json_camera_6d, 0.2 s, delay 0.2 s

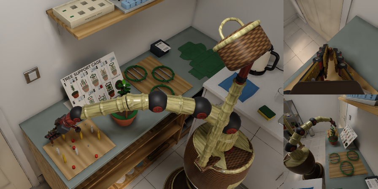R -522 233 1543, -69 48 54, 1 -74 67, 12. Camera 1463, 6 -66 -75
{"arm": {"position": [-0.522, 0.233, 1.543], "rotation": [-0.720, -0.469, -0.512, 0.009, -0.744, 0.668], "gripper": 0.012}}

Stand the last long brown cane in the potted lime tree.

{"arm": {"position": [-0.449, 0.191, 1.520], "rotation": [-0.716, -0.525, -0.460, 0.109, -0.735, 0.669], "gripper": 0.000}}
